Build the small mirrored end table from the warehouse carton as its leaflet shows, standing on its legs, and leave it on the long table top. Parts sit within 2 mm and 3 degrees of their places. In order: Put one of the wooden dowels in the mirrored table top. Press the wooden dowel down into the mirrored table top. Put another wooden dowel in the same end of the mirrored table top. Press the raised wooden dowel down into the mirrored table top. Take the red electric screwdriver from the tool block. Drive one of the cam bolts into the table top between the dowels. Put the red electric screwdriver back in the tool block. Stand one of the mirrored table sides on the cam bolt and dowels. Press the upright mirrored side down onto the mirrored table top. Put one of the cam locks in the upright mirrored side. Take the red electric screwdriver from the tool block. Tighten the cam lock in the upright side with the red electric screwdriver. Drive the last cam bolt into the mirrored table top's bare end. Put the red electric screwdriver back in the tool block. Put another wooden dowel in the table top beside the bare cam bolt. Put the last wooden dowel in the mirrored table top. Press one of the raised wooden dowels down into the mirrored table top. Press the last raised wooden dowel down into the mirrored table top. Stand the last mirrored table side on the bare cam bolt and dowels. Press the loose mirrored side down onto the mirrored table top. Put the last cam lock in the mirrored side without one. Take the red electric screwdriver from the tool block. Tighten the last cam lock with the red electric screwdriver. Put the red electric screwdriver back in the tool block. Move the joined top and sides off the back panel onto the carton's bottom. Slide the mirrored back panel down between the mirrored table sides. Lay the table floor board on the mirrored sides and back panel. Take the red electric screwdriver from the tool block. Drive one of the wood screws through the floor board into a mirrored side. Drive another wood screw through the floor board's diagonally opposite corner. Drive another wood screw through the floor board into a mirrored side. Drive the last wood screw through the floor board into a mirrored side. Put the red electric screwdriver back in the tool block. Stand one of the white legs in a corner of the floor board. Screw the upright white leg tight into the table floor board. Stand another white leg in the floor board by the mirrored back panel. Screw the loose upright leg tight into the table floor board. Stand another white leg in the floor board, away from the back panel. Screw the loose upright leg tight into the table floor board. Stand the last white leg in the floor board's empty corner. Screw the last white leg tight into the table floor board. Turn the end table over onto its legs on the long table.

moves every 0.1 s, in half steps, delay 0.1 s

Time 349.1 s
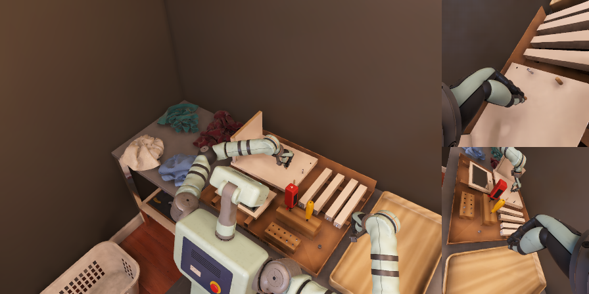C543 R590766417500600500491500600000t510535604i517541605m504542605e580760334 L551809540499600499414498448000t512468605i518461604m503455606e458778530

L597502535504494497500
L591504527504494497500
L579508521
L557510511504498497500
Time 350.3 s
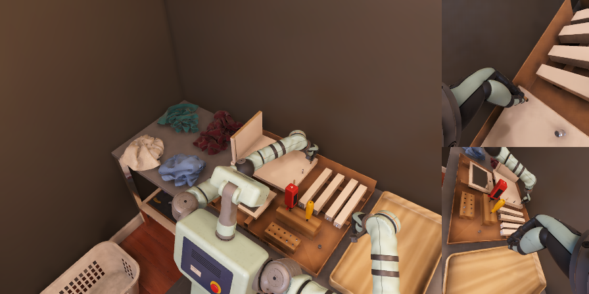C543 R590766417500600500491500600000t510535604i517541605m504542605e580760333 L581815552500600500417500444000t511468605i517462604m503455606e496774503

hold
hold
L492498498503500499500
L492502498507500499500
L490504497507500499500
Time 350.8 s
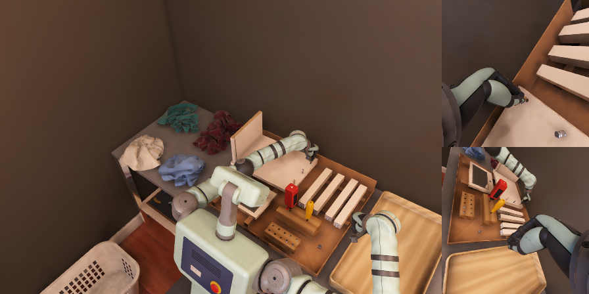C543 R590766417500600500491500600000t510535604i517541605m504542605e580760333 L581815552500600502417501444000t511468605i517462604m503455606e495774504

L491504496507500499500
hold
hold
hold
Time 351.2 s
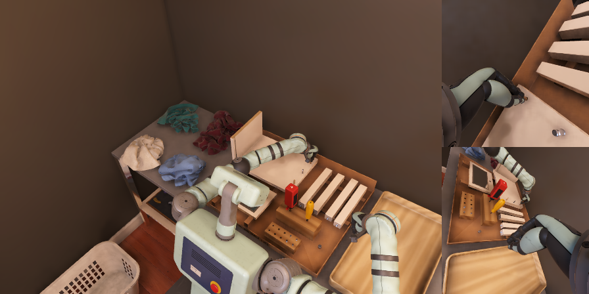C543 R590766417500600500491500600000t510535604i517541605m504542605e580760333 L580816552500600506417504444000t511468605i517462604m503455606e492777508

L493498496
L493502496
L495504497
L495502497
L495500497
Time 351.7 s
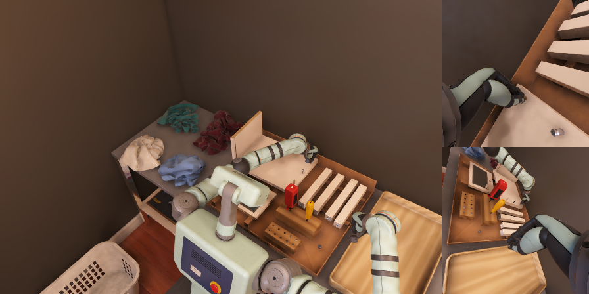C543 R590766417500600500491500600000t510535604i517541605m504542605e580760333 L580817552500600506417504444000t512468605i517462604m503455606e491778509

hold
hold
hold
hold
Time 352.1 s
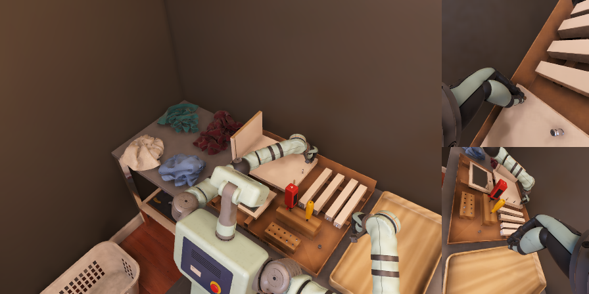C543 R590766417500600500491500600000t510535604i517541605m504542605e580760333 L580817552500600506417504444000t511468605i517462604m503455606e491778509

hold
Lt502493498
Lt502494498i500499500
Lt502499499i500494501m500499499
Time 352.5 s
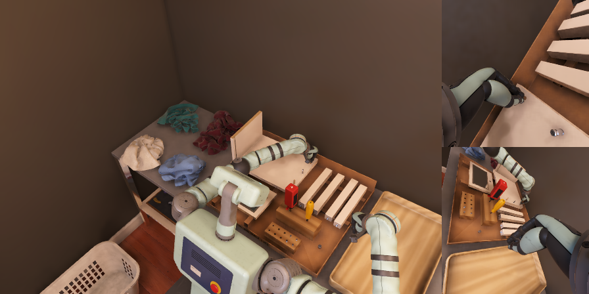C543 R590766417500600500491500600000t510535604i517541605m504542605e580760333 L580817552500600506417504444000t511468605i517462604m503455606e492778509

Lt502506500i501486502m500492500
Lt502510500i501481502m500488500
Li501479501m500489499
Li500488499m501494500
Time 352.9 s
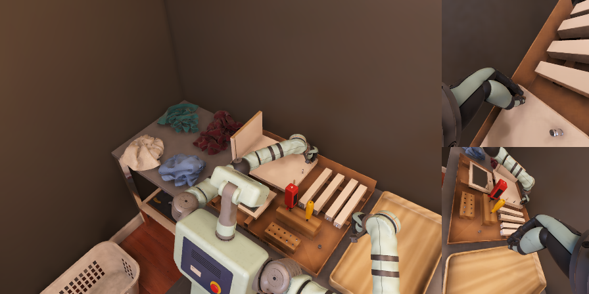C543 R590766417500600500491500600000t510535604i517541605m504542605e580760333 L580817552500600506417504444009t512472604i518453606m503449606e492778509

Li499497499
hold
Li500502500
hold
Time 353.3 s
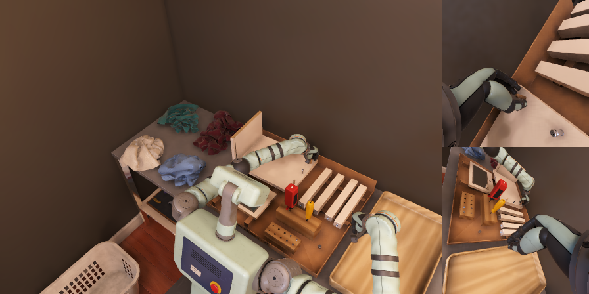C543 R590766417500600500491500600000t510535604i517541605m504542605e580760333 L580817552500600506417504444023t513478604i518442605m504443606e491778509

L495494497
L495490497
L493484496
L492476498500500496500
L494472499502500492500
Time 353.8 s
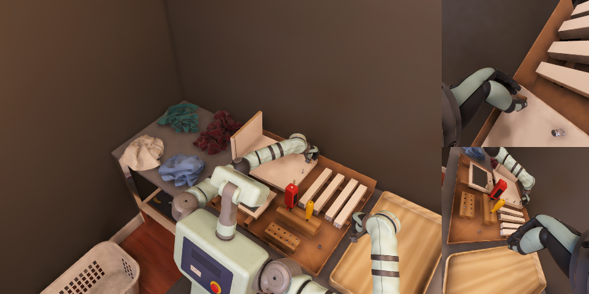C543 R590766417500600500491500600000t510535604i517541605m504542605e580760333 L580816552500600506417504444022t513478604i518443605m504443606e491777509

L491476500504500484500
L488480501504500473500
L488482501504500469500e442516545
L488484501504500469500
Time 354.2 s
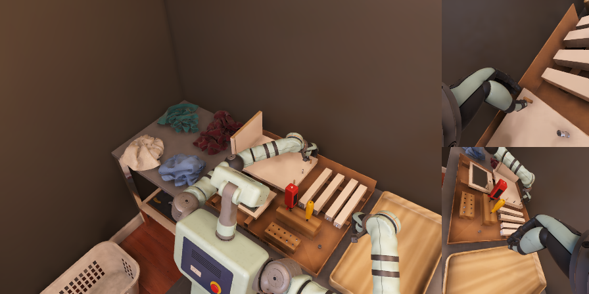C543 R590766417500600500491500600000t510535604i517541605m504542605e580760333 L580811552513599509419515444022t513478605i518443605m504443606e483779516

L489488499502500474500
L493490496501502480500
hold
hold
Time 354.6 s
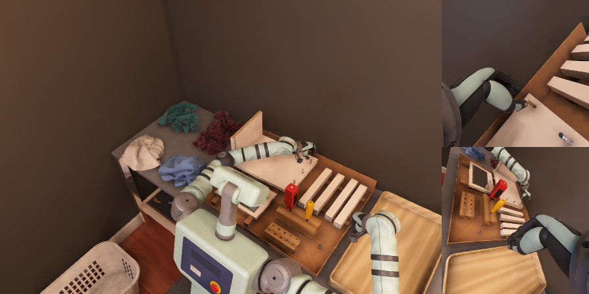C543 R590766417500600500491500600000t510535604i517541605m504542605e580760333 L579809552531594512423532445022t513478605i518443605m504443606e474782523

hold
Lt501500500i500499500
Lt517496500i500490501m499494502
Lt536477491i502466497m499479503
Lt541460478i504447485m499453497
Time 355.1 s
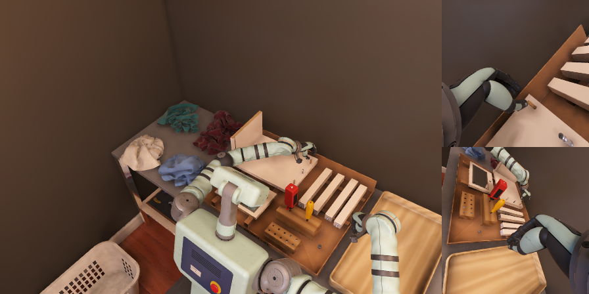C543 R590766417500600500491500600000t510535604i517541605m504542605e580760333 L579809552532594511423533445025t522477605i518438606m504439607e473782523

Lt526449466i504452479m500442485
Lt499452464i503469480m501451477
Lt491470476i501486488
Lt491486489i500498498m501493494
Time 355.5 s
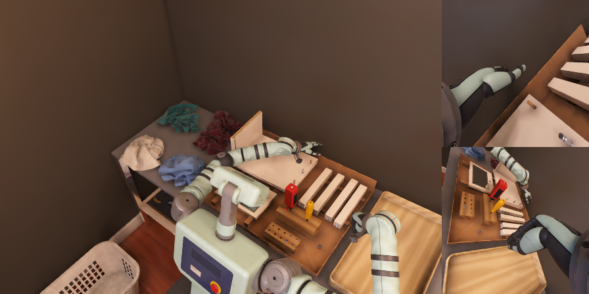C543 R590766417500600500491500600000t510535604i517541605m504542605e580760333 L579809552532594511423533445028t556422569i522383586m503378592e473782523

Lt496500500i496514512m500510508
Lt496513509i492540523m499546518
Lt489526511i492563520m500579498
Lt480536506i496562509m501573469
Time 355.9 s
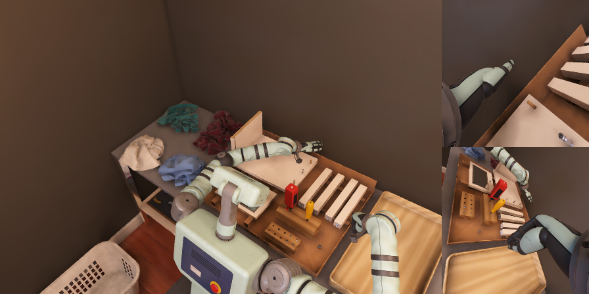C543 R590766417500600500491500600000t510535604i517541605m504542605e580760333 L579809552532594511423533445013t548418567i518396596m503389600e473782523

Lt475536497i500539500m502544457
Lt481525495
Lt490513496i500504499m501503489
Lt496505498
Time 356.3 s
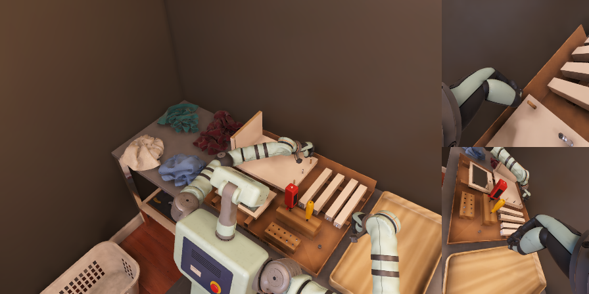C543 R590766417500600500491500600000t510535604i517541605m504542605e580760333 L579809552532594511423533445000t522459570i514455606m505463564e473782523

L496498500t497503498i500505499m500500499
L497502501
L497508501
L498512499
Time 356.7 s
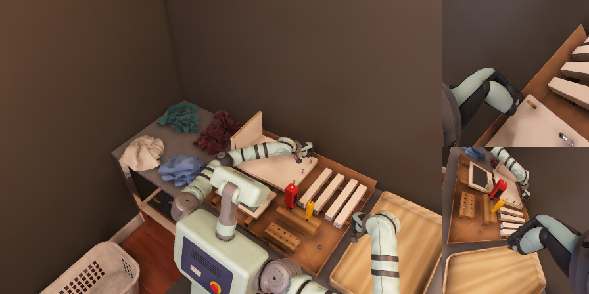C543 R590766417500600500491500600000t510535604i517541605m504542605e580760333 L579809552532594511423533445000t519462568i514459605m505463563e473782523

L498514499
L497512501
L497506501
hold
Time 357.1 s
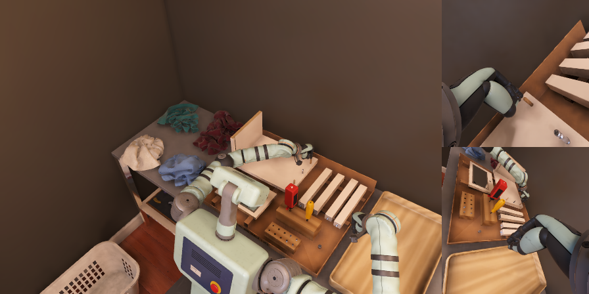C543 R590766417500600500491500600000t510535604i517541605m504542605e580760333 L579813553532594511423533445000t518463567i515461604m505463562e473784523

L496498498
hold
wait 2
L497500501
L499502502
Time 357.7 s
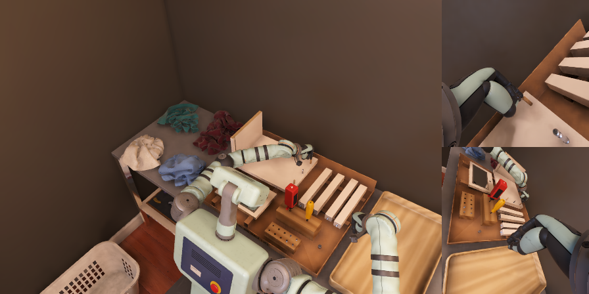C543 R590766417500600500491500600000t510535604i517541605m504542605e580760333 L579813553532594511423533445000t518463567i515461604m505463562e473784523

L500502500
L499502497501500498500
L498504499
L496504500
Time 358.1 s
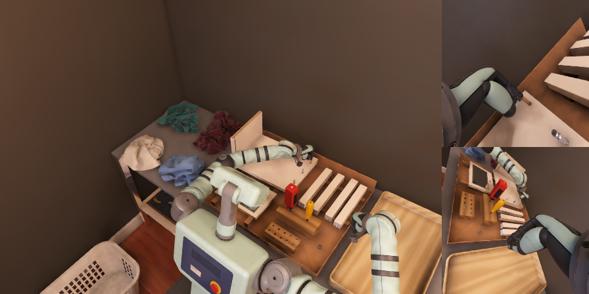C543 R590766417500600500491500600000t510535604i517541605m504542605e580760333 L580815553533594512424534445000t518463567i515461604m505463562e474785522

L496506498
L498508499i500498501
L497510501
L496510500
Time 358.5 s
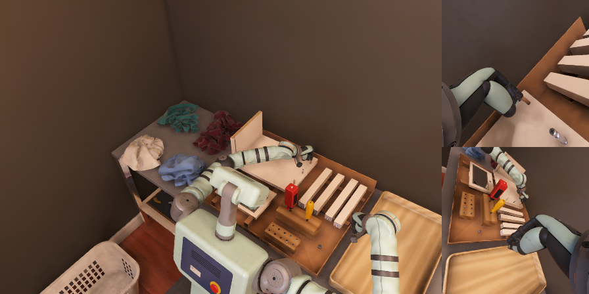C543 R590766417500600500491500600000t510535604i517541605m504542605e580760333 L580816553533594512424534445000t518463567i515461604m505463562e474786522

L497512501
L497514501i499499500
L497516501
L499518502
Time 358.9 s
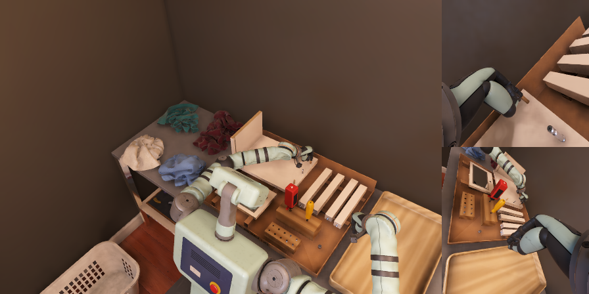C543 R590766417500600500491500600000t510535604i517541605m504542605e580760334 L579816553533594512424534445000t518463567i514459605m505463562e474787522

L499518502i499498501
L497520501i499497501
hold
Li500499500
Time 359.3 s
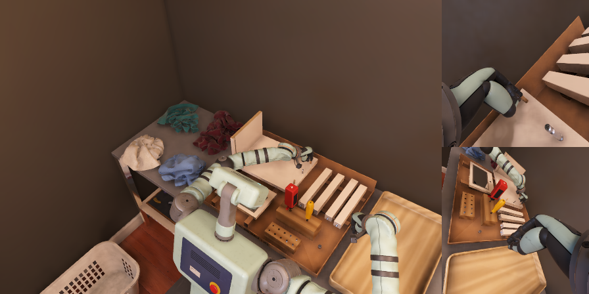C543 R590766417500600500491500600000t510535604i517541605m504542605e580760334 L579817553534593512424534445000t518463567i514458605m505463562e474787522

Li500499500
Li499498501
Li500501500
Li500502500
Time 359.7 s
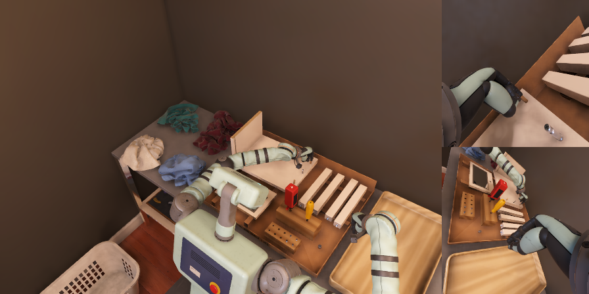C543 R590766417500600500491500600000t510535604i517541605m504542605e580760334 L580817553534593512424534445000t518463567i514458605m505463562e474787522

hold
hold
L498510504i500502499
L498502504
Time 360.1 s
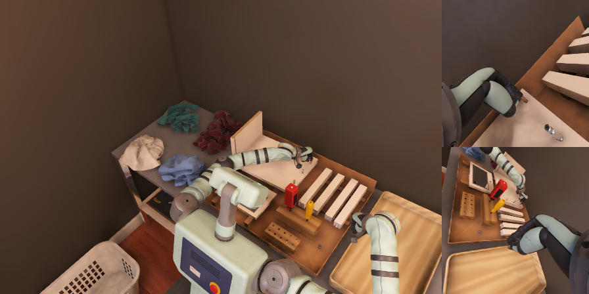C543 R590766417500600500491500600000t510535604i517541605m504542605e580760334 L580817553534593512424534445000t518463567i514459605m505463562e474787522

L497488501
L494472495i500501500
L482458482
L471454468500502500500i500499500
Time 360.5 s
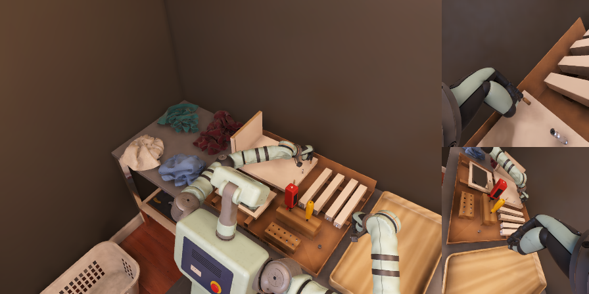C543 R590766417500600500491500600000t510535604i517541605m504542605e580760334 L579814552533594512424534445000t518463567i515462604m505463562e474786522

L457470452499506502500i500498501e461488521
L448490438499510502500e448496523
L442504433499514502500
L441508430498514504500
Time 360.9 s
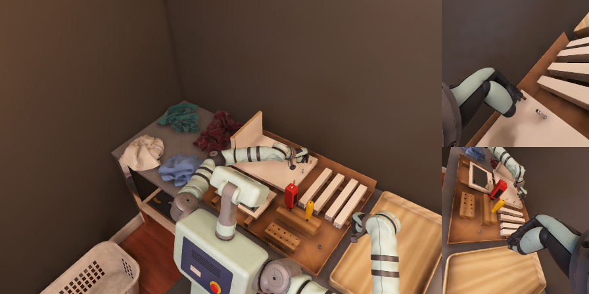C543 R590766417500600500491500600000t510535604i517541605m504542605e580760333 L570809541533594511421534449000t518463567i515460605m505463562e464783527

L442506429496514503500
L444506432497514501500
L453514446499510502500
L465520463498506504500
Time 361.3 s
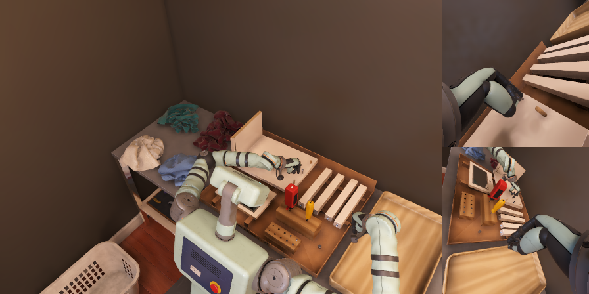C543 R590766417500600500491500600000t510535604i517541605m504542605e580760333 L557811525533594507416533458000t518463567i515460605m505463562e451786531

L479520479
L489516490
L496508496
hold
